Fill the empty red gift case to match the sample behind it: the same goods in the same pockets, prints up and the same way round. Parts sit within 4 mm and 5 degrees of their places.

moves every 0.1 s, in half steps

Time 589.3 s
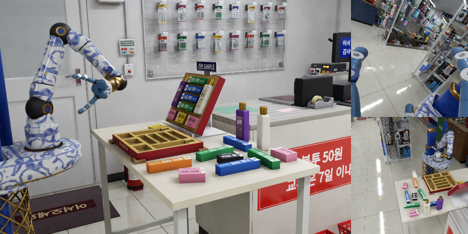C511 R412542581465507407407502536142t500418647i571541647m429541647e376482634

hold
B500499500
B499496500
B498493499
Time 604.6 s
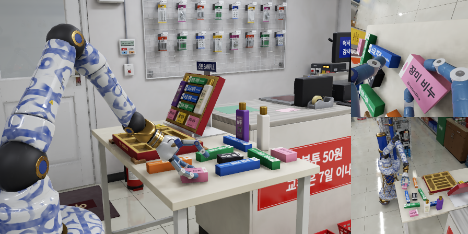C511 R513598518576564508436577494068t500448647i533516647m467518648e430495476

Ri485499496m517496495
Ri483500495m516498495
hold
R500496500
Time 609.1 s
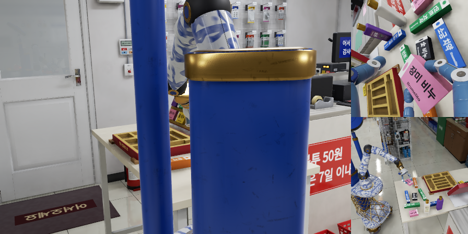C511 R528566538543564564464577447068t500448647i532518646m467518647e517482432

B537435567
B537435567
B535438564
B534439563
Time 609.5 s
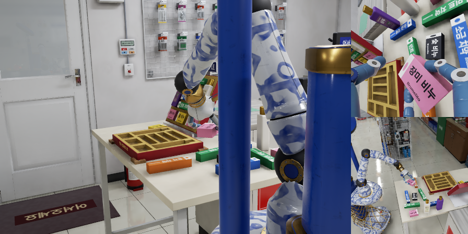C511 R528566544530564571475577441068t500448647i532518646m467518647e539482438

B533441561
B533441561
B531444557
B530446555
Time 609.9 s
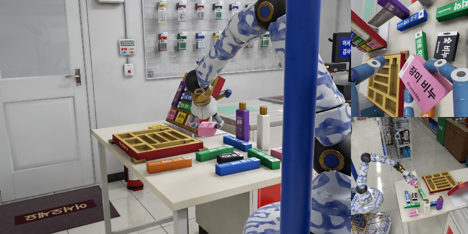C511 R527566550516564575487577438068t500448647i532518646m467518647e557482448

B529449553
B527452550
B525455546
B523457544
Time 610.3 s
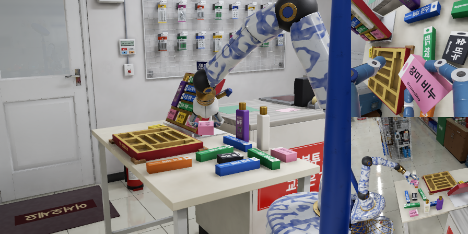C511 R526566554506564577495577436068t500448647i532518646m467518647e571482458

B521461540
B519465536
B516469532
B515471529
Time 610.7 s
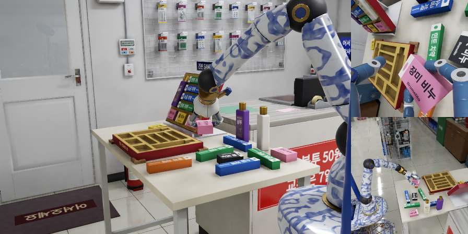C511 R525566557498564577502577436068t500448647i532518646m467518647e580482466

B513476524
B510481520
B508484516
B506488511
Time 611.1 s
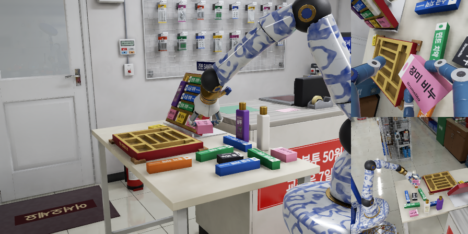C511 R524566558493564577506577436068t500448647i532518646m467518647e585482472

B503493507
hold
hold
hold
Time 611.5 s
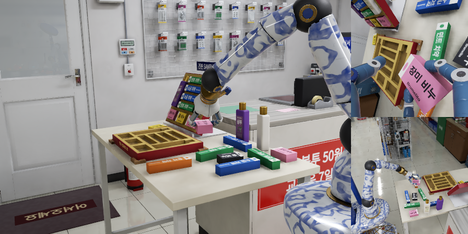C511 R524566559492564577507577436068t500448647i532518646m467518647e586482473

hold
hold
R489490505500498500500
R472480510500496500500
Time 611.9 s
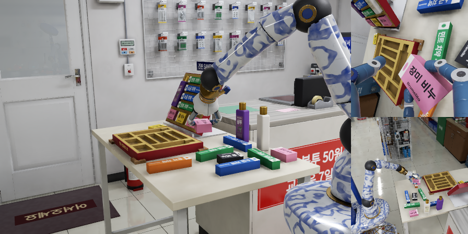C511 R522565559491564576507577437068t500448647i532518646m467518647e586482473

R448478522500492500500
R425484530499488502500
R407490538499484502500
R398496542501484502500
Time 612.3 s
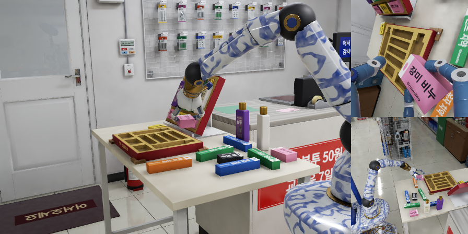C511 R505562566484565575513576437068t500448647i532518646m467517647e578487478

R394502544501482502500
R394508544501482502500
R396516543499482504500
R396524543499482504500
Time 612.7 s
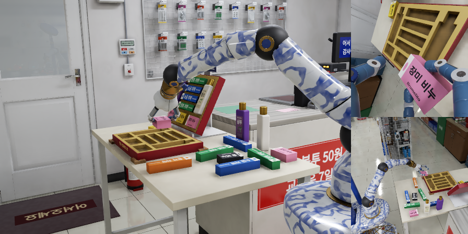C511 R481565576475565572520576438068t500448647i532518646m467517647e566499489

R400534542501482504500
R405542538501484504500
R423552529501486504500
R446556522501490504500
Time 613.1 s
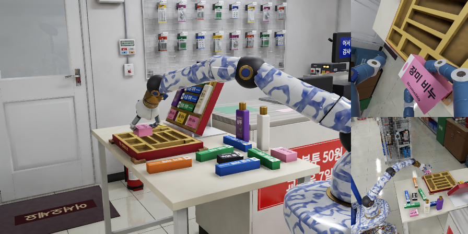C511 R463575583467565568525576440068t500448647i532518646m467517647e555519500

R468548511
R487536506502496501500
R496518501
hold
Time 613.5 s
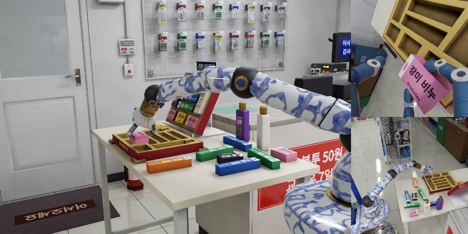C511 R460581584465564568526576441068t500448647i532518646m467517647e552527502

R500500500
hold
R502502501498500501500
R509512510492496494500
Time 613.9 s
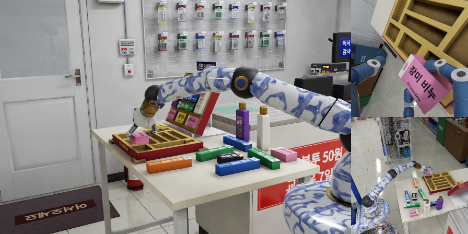C511 R460581584465565568526576441068t500448647i532518646m467517647e552527502

R516524520486494489500
R515528516490496493500
R506524507
R500518500
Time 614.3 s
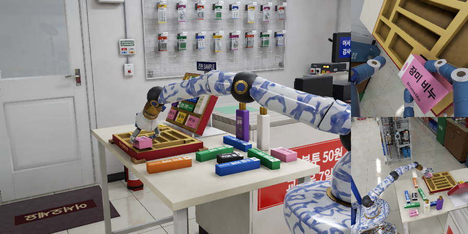C511 R463587587467570563531571437069t500448647i532518646m467517647e553531506

R501516502
R499510504
R497504505
R499506502504500501500
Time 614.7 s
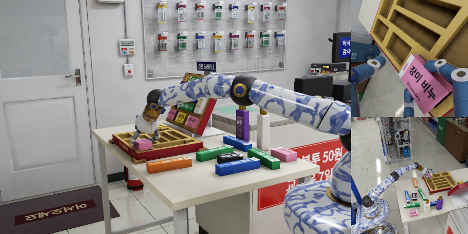C511 R462589588467570563531571437069t500448647i532518646m467517647e552534507

R501510498509500504500
R503514495510500505500
R503516495510500505500
R503510497
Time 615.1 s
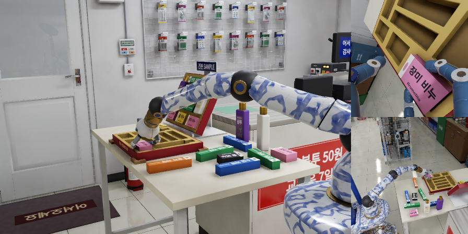C511 R463593587464564568529576442069t500448647i532518646m467518647e551530504

hold
hold
hold
R501498502i499500500m502500500
R499498502m501500500
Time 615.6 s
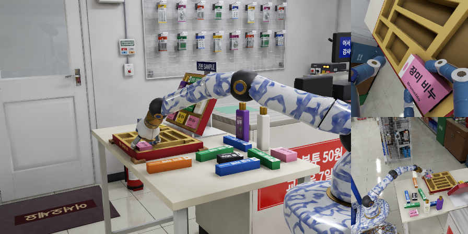C511 R463593587464564568529577442070t500448647i533519647m466518647e551530503

Ri500501500m499500500
Rt500498500i500500499
R500496500t500497500i501501500m499501500
R500492500t500496500i502501500m499501500
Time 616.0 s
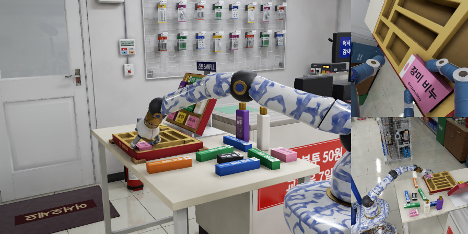C511 R463593587464564568529576442073t500447647i534519646m465518647e551530503

R502486499t500494500i506504500m494504499
R502482499t500490500i515509500m486509499
R500474500t500489500i516510500m484511499
R500468500t500493500
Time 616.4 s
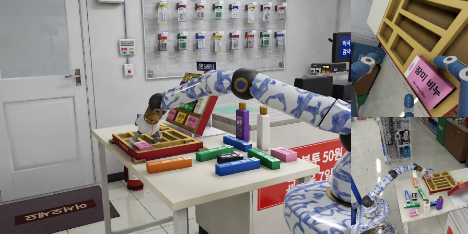C511 R463588587464564568529577442102t500435647i548528647m451527647e552528503

R502452499498502501500t500499500
R506436500497502503500t500503500
R515414502492504507500t500504500
R528396504487510512500t500504500
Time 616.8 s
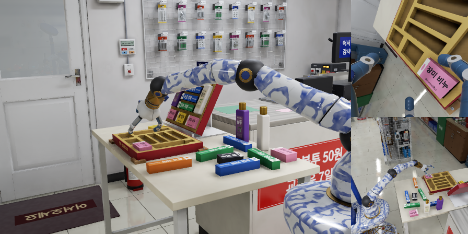C511 R465572588464566566524575438106t500437647i552530646m448530646e556522504

R543394504479514521500
R556396506472520527500
R572402510465526531500
R580410510460530533500
